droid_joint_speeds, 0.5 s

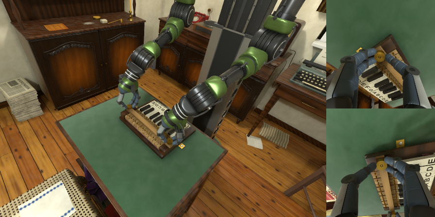R joints -14 0 77 -21 -40 -147, 502 -143 854, 1 0 -100, -99 12 -1, 18, tips 0 -18 146, 12 16 147, -12 18 148. L joints -7 1 75 31 -45 130, 503 126 853, 1 0 -100, 75 -66 1, 18, tips 0 18 146, 12 -18 147, -12 -16 147. Torso joints 828. Base. Camera 869 364 1397, -58 -47 -66, -70 71 11

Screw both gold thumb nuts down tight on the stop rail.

[-0.16, 0.29, -0.35, -0.51, -1.15, 1.87, 1.00, 0.000, 0.054, -0.031, 0.000, -0.037, -0.020, 0.000, -0.050, -0.021, 0.10, 0.37, -0.47, 0.16, -1.21, -1.73, 1.00, 0.000, -0.052, -0.031, 0.000, 0.042, -0.020, 0.000, 0.038, -0.020, 0.000, 0.000, 0.000, 0.000]
